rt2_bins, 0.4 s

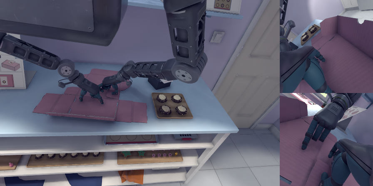R 343 -62 10, 1 13 -99, -1 99 13, 29, tips 15 16 107, 16 77 107, 6 44 74, -10 40 66. L 261 6 13, 6 -2 -100, 2 100 -1, 71, tips 15 13 122, 15 -102 124, 6 -44 74, -10 -40 66. Base. Camera -351 -196 624, 77 -6 -64, 3 -99 13

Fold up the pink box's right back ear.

0 129 106 153 128 128 128 177 128 128 128 128 128 128 128 128 128 128 128 128 128 128 128 128 128 128 106 128 128 128 128 130 129 128 128 128 128 128 128 128 128 128
